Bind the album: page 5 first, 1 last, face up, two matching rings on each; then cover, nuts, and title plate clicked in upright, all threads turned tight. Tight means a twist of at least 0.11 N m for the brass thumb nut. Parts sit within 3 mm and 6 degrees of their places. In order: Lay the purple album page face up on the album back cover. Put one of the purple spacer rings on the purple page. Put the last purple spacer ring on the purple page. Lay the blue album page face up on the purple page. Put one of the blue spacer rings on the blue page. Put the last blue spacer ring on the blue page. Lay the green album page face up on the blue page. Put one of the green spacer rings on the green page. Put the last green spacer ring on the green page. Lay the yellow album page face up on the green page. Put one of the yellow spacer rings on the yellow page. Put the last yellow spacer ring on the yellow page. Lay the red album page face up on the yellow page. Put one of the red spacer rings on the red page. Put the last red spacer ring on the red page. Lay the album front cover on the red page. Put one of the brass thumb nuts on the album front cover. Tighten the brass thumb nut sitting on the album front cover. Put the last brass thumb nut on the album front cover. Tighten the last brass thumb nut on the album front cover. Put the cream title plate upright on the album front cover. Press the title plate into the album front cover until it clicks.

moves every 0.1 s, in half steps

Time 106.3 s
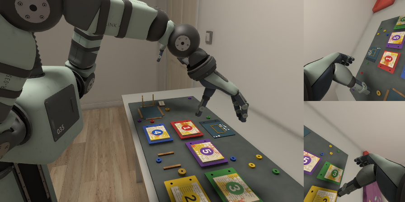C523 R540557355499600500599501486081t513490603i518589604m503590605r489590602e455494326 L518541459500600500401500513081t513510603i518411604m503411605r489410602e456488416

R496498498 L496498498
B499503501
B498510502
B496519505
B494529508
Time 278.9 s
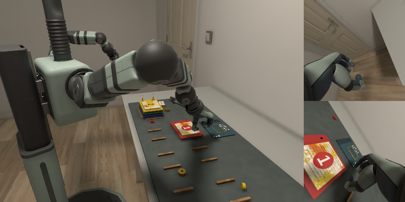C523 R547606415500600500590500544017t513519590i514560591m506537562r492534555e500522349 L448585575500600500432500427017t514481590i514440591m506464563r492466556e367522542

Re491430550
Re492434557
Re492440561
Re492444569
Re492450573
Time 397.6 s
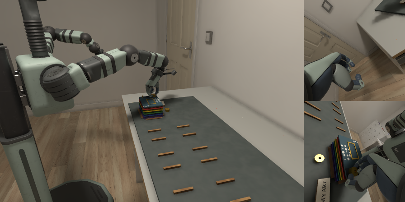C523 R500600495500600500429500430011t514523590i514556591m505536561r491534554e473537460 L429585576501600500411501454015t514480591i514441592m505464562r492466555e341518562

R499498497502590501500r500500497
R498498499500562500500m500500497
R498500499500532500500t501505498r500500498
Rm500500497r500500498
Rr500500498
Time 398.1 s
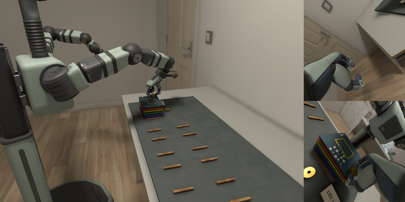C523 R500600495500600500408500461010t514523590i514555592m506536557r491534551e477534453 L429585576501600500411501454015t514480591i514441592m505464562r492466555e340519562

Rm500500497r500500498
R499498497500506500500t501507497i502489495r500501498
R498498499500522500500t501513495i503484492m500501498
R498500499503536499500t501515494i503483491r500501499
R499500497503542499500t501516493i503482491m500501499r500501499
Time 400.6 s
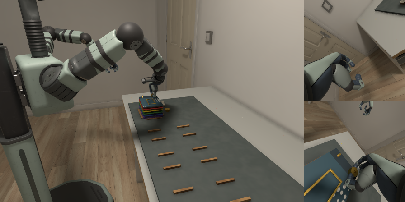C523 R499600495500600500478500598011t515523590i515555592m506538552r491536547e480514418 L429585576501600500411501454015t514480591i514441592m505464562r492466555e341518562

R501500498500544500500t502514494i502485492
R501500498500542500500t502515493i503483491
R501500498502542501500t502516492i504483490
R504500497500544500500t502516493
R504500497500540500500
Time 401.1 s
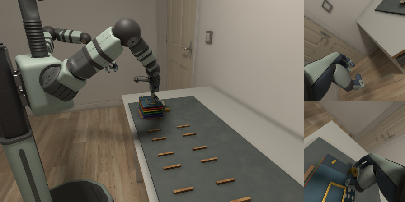C523 R499600495500600500516500599011t515523590i514555592m506538552r491536547e478511415 L429585576501600500411501454015t514480591i514441592m505464562r492466555e341518562

R502500496500530500500
R502500496500520500500
R502500496500516500500
R504500497500514500500
R502500496500514500500
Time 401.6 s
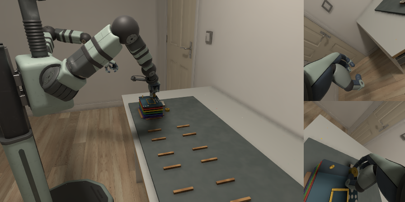C523 R499600495500600500533500595011t514523590i514554592m506538552r491536547e477509416 L429585577501600500411501454015t514480591i514441592m505464562r492466555e341518562

R502500496500520500500
R502502496500530500500
R502502496500540500500
R502502496500544500500e490494527
R503502495500540500500
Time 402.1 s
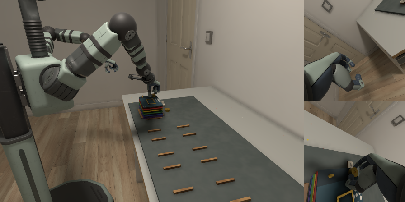C523 R499600495500600500559500581011t513523590i514554592m506538552r491536547e475507420 L429585577501600500411501454015t514480591i514441592m505464562r492466555e341518562

R503502495500530500500
R503502495500520500500
R503502495500516500500
R503502495500516500500
R503502495499516502500
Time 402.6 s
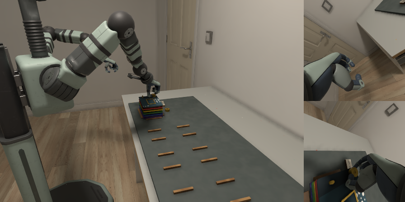C523 R499600496500600501572499569011t513523590i514554592m506538552r491536547e473505425 L429585577501600500411501454015t514480591i514441592m505464562r492466555e341518562

R503502495499516502500
R503502495500516500500
R503502495498516499500
R503502495497516501500
R503502495499516502500
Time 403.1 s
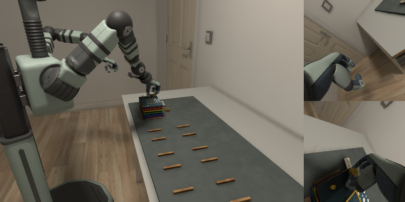C523 R499600496500600500580500560011t512523591i514554592m506538552r491536547e471505429 L429585577501600500411501454015t514480591i514441592m505464562r492466555e341518562

R503502495500516500500
R504502493500516500500t506517492
R502502492499516502500
R501502494499516502500
R501502494497516501500
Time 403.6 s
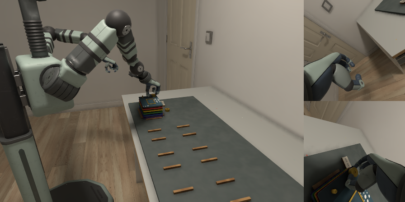C523 R500600496500600501587499549011t514523591i515554592m506538552r491536547e469504432 L429585577501600500411501454015t514480591i514441592m505464562r492466555e341518562

R501502494498516499500
R501502494500516500500
R501502494499520502500
R501502494499532502500
R501502494499538502500
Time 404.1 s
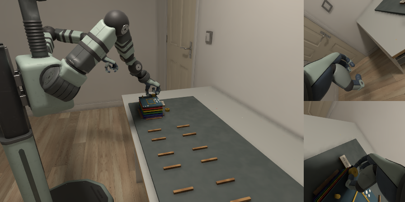C523 R500600496500600501595499531011t513523591i515554592m506538552r491536547e467504438 L429585577501600500411501454015t514480591i514441592m505464562r492466555e341518562

R501502494499530502500
R499502493499520502500
R498502495500516500500
R498502495500516500500
R498502495499516502500
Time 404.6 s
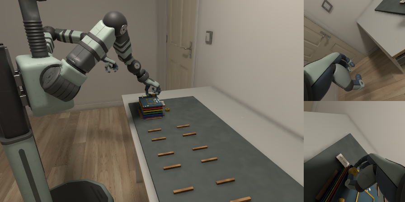C523 R500600495500600501599499514011t514523591i515554592m506538552r491536547e464504443 L429585577501600500411501454015t514480591i514441592m505464562r492466555e341518562

R498502495499520502500
R499502493499530502500
R499502493499536502500
R500500496500490500500
hold
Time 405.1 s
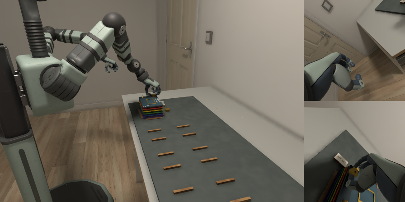C523 R500600496500600501600500507011t513523591i515554592m506538552r491536547e463505447 L429585577501600500411501454015t514480591i514441592m505464562r492466555e341518562

hold
hold
hold
R498498499500500500500
hold
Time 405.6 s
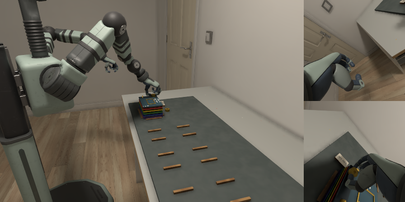C523 R500600495500600501600500509011t514523591i515554592m506538552r491536547e463505445 L429585577501600500411501454015t514480591i514441592m505464562r492466555e341518562

hold
hold
R499498497500496500500t504512495i502489494
R500500496500490500500t501503499i500497499
Rt500499500i500501500
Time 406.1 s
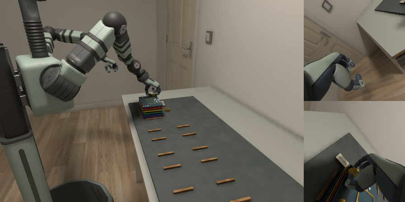C523 R500600495500600501599499513011t515522591i515554592m506538552r491536547e464505444 L429585576501600500411501454015t514480591i514441592m505464562r492466555e341519562

Rt499499500
Rt499498500i500501500
Ri500501500
Rt499496500i499504500
R499498497t499493500i499507500m500499504r500499503
Ri499506499m500499505r500498505
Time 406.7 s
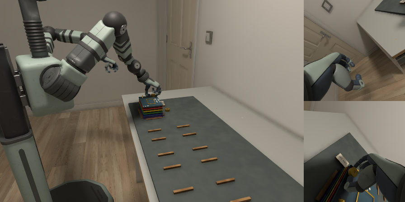C523 R500600495500600501599500513021t513516591i514560592m506537554r491536548e464505444 L429585577501600500411501454015t514480591i514441592m505464562r492466555e341519562

Rt500498499m500500505r500498506
Rt501501500m500500505r500499505
Rt501502500m500500505
R499492497r500500502
R499476497
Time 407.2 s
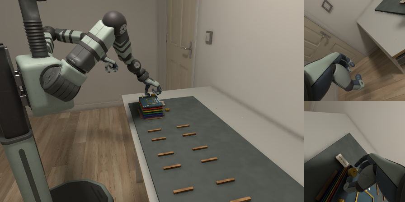C523 R500599495500600501599500513021t514516591i514563591m506537561r491534555e463504444 L429585577501600500411501454015t514480591i514441592m505464562r492466555e341519562

R506468494500490500500m500500501
R513472489500474500500
R523482483500458500500t500499500i500501500
R529488480500448500500
R532490479500444500500
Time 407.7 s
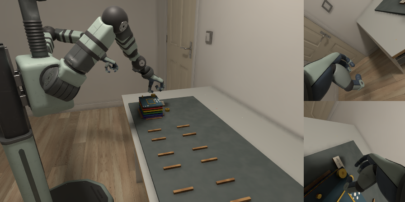C523 R505593492500600500590500543022t514516591i514563591m506537562r491534555e467501431 L429585576501600500411501454015t514480591i514441592m505464562r492466555e341519562

R532492479501442498500
R530498478501440498500
R530506478500440500500
R528514481500442500500
R526522482500442500500
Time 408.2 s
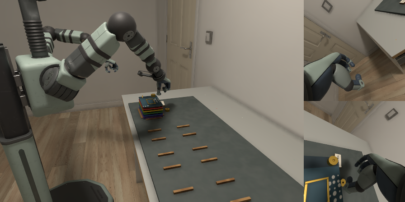C523 R513595488499600500556500583022t514515591i514563591m506537562r491534555e475506413 L429585576501600500411501454015t514480591i514441592m505464562r492466555e341519562

R520528484500442500500
R517530486499442497500
R515532490499442497500
R512532491500440500500
R512534491500442500500
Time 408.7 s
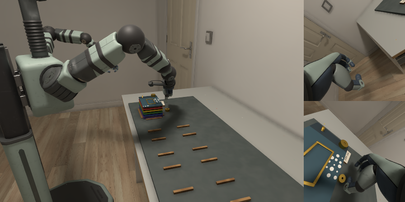C523 R517603485499600500507500600022t514515591i514563591m506537562r491534555e481516411 L429585576501600500411501454015t514480591i514441592m505464562r492466555e341519562

R510532490501446498500
R508528493501456498500
R507526492500470500500
R506520494498484499500
R502510496
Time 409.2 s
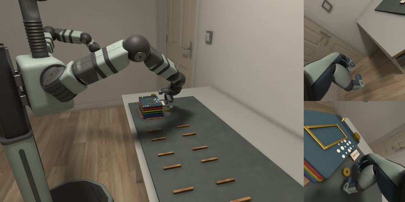C523 R520610483500600500478501597022t514515591i514563591m506537562r491534555e485524416 L429585576501600500411501454015t514480591i514441592m505464562r492466555e340519562

hold
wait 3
R498498499
R497498501
hold
hold
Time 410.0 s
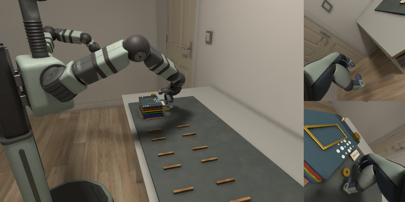C523 R519610484500600499478501598022t514515591i514563591m506537562r491534555e485524416 L429585576501600500411501454015t514480591i514441592m505464562r492466555e340519562

hold
R495514497
R492526498
R492532498
R496526498502500501500t500502500i500498500
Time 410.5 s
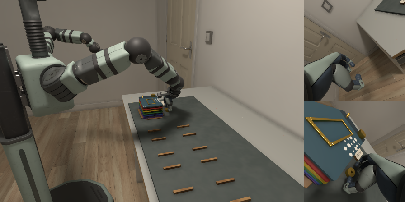C523 R518615484500600499478501598022t514515591i514563591m506537562r491534555e486526417 L429585576501600500411501454015t514480591i514441592m505464562r492466555e340519562

R496518498t500505500i500495500
R499508497
R498502499i501495500
Rt501502500i501495500
Rt501502500i501495500
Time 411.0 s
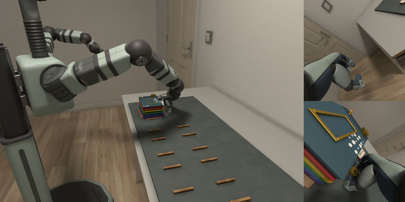C523 R518617484500600500478500598013t514521591i515556591m506537562r491534555e487528417 L429585576501600500411501454015t514480591i514441592m505464562r492466555e340519562

Rt500502500i500495501
Rt500501500i500499500
Rt500501499i500498499
Rt500504498i501496497m500500498r500500498
Rt500505498i501495497m500500497
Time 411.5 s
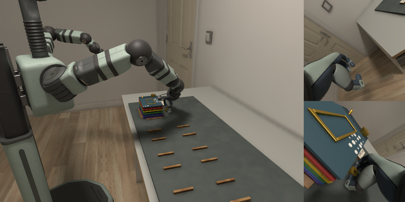C523 R518617484500600500478500598011t514522590i515554591m506537562r491534555e487528417 L429585576501600500411501454015t514480591i514441592m505464562r492466555e340519562

Rr500500498
R498496499t501506498i501493498m500500497r500500498
R494482499r500500498e499496493
R487466502m500500497r500500498
R479442505500504500500r500500498
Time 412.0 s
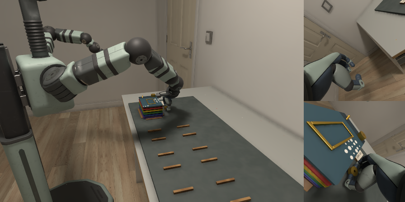C523 R517613484500600500478500598011t515522591i515554592m506537557r491534551e486526415 L429585576501600500411501454015t514480591i514441592m505464562r492466555e340518562

R474422506498510499500
R467404510500516500500t500506497m500500498r500501498
R458402511500518500500
R440418518500520500500
R422444522500520500500m500501498r500501498
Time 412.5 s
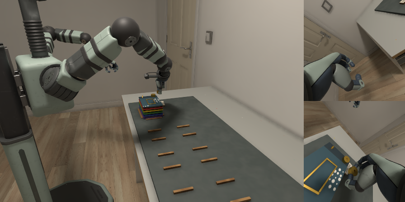C523 R505591488500600500493500600010t515523591i515554592m506537554r491535549e478510410 L429585576501600500411501454015t514480591i514441592m505464562r492466555e340519562

R413482526500518500500
R415512527500516500500
R429526521499510502500
R450524516e504504518
R474516506500502500500
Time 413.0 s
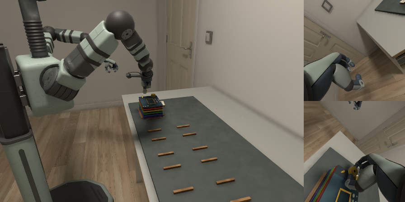C523 R488594494500600499503501600011t515523591i515554592m506538553r491536547e474505412 L429585577501600500411501454015t514480591i514441592m505464562r492466555e341519562

hold
hold
hold
R489504494
R482510490502500501500
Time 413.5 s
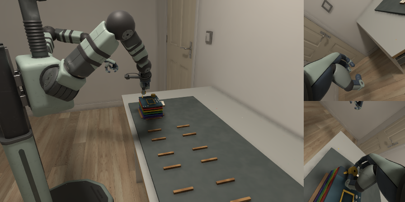C523 R486595493500600499503501600011t515523591i515554592m506538553r491536547e474505412 L429585576501600500411501454015t514480591i514441592m505464562r492466555e341519562

R485512490
R495508493
R500506496
R501504498
hold
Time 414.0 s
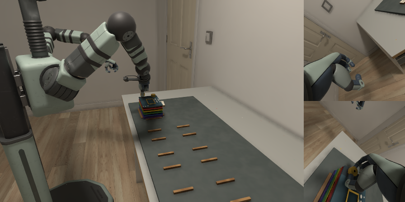C523 R486598492500600500503500600011t515523591i515554592m506538553r491536547e475506412 L429585576501600500411501454015t514480591i514441592m505464562r492466555e341519562

R497502501
hold
R496502498
hold
R499504497
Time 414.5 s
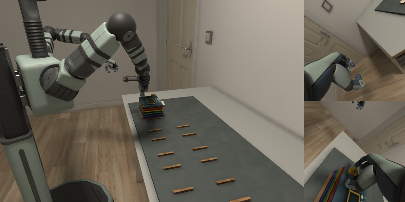C523 R485598492500600500503500600011t514523591i515554592m506538553r491536547e475506412 L429585576501600500411501454015t514480591i514441592m505464562r492466555e341519562

hold
hold
hold
Rt500503499i501496498
R498502499t500501500i500499500
hold
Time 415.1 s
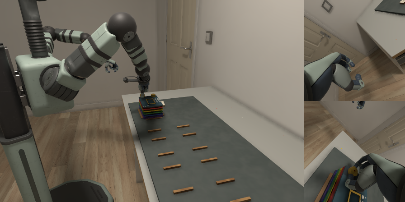C523 R485599492500600500503500600011t514522591i515555592m506538553r491536547e475507412 L429585576501600500411501454015t514480591i514441592m505464562r492466555e341519562

R498504499500504500500i500499500
R498500499500520500500t500501499
R498500499500540500500
R498500499500566500500
R499500497500586500500
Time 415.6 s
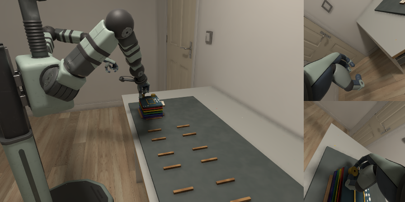C523 R485599492499600500538500593012t514522591i515555592m506538553r491536547e473504415 L429585576501600500411501454015t514480591i514441592m505464562r492466555e341519562

R499500497500594500500i500498499
R498500499500596500500
R498500499500598500500t501502499
R499500497500596500500
R499500497500580500500i500497500
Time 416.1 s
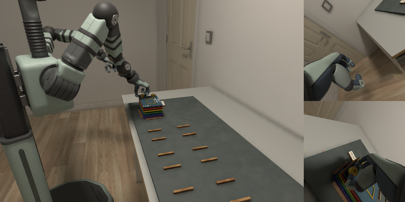C523 R485599492500600500594500534011t514522591i514555592m506538553r491536547e457497439 L429585577501600500411501454015t514480591i514441592m505464562r492466555e341519562

R499500497500558500500t501499500i500500499
R499500497500532500500t501495500i500504499
Rt500492499i499508499m500499504r500499504
Rt500493500i499508500m500499506r500498505
Rt499498500i499504500m500499506r500498506
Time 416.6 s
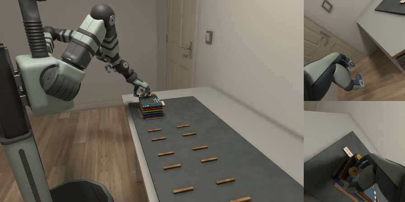C523 R485599492500600500599500514022t514515590i514562591m506536557r491534551e453498447 L429585576501600500411501454015t514480591i514441592m505464562r492466555e341518562

Rt499501500i500501500m500500505r500499504
R499500497500502500500m500500504r500500503
Rr500500502
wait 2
R499498497
hold
R500498496
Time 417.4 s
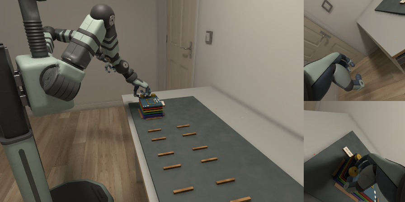C523 R485599492500600500599500514021t513516590i514563591m506536562r491534555e452498447 L429585577501600500411501454015t514480591i514441592m505464562r492466555e341519562

hold
hold
hold
R498498499500474500500e521500477
R498498499500448500500
R499498497502424501500
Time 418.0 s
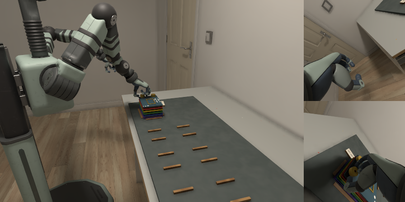C523 R485599492500600500595500531021t513516590i514563591m506536562r491534555e456497442 L429585577501600500411501454015t514480591i514441592m505464562r492466555e341518562

R502498496500408500500e538492418
R501498498500400500500
R498496499500398500500e540512422
R498498499500396500500
R501496498501388498500
